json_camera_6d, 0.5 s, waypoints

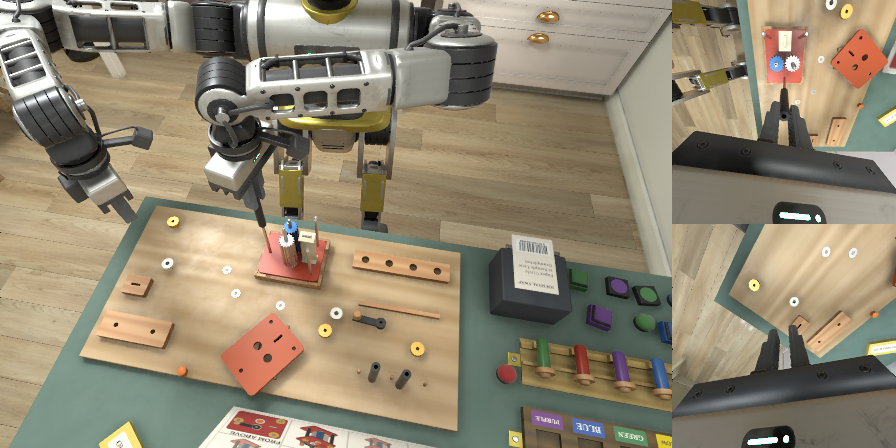R -356 -22 675, 0 54 84, 66 63 -41, 15. L -131 -43 643, 0 53 85, -40 78 -49, 13. Base. Camera 742, 0 -54 -84
{"right": {"position": [-0.356, -0.022, 0.675], "rotation": [0.753, -0.557, 0.350, 0.657, 0.634, -0.407], "gripper": 0.015}, "left": {"position": [-0.131, -0.043, 0.643], "rotation": [0.918, 0.337, -0.211, -0.398, 0.777, -0.489], "gripper": 0.013}, "base": [0.000, 0.000, 0.000]}

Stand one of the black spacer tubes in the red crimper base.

{"right": {"position": [-0.356, -0.022, 0.675], "rotation": [0.753, -0.556, 0.350, 0.657, 0.634, -0.407], "gripper": 0.015}, "left": {"position": [-0.131, -0.020, 0.681], "rotation": [0.917, 0.337, -0.211, -0.398, 0.776, -0.489], "gripper": 0.000}, "base": [0.000, 0.000, 0.000]}
